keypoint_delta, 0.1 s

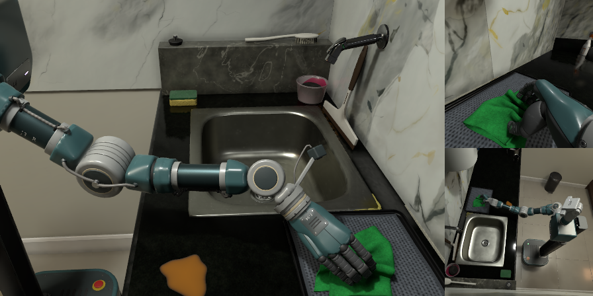R 249 561 502, 61 79 5, 35 -21 -91, 55, tips 15 13 124, 21 84 126, 4 82 125, -12 80 121, -27 86 110. Camera 1453, 0 54 84, 100 0 0

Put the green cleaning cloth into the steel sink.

R500499502504500488498502502t500504500i500495500m500495500r500495500l499505499
